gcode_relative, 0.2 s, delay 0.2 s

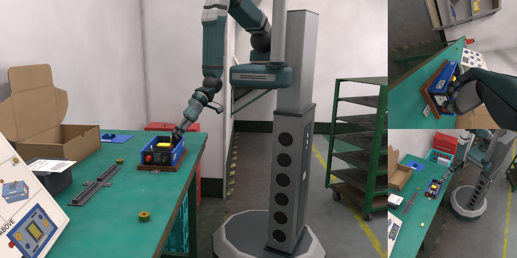R 190 487 70, 52 29 -81, -38 92 9, 20, tips 15 30 124, 22 68 125, 4 63 126. Base. Camera -440 1371 376, 52 -82 -26, -85 -53 -1

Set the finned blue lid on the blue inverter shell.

G91 G1 X-8.2 Y1.5 Z20.3 A0.3 B4.1 C-2.3 S17.7
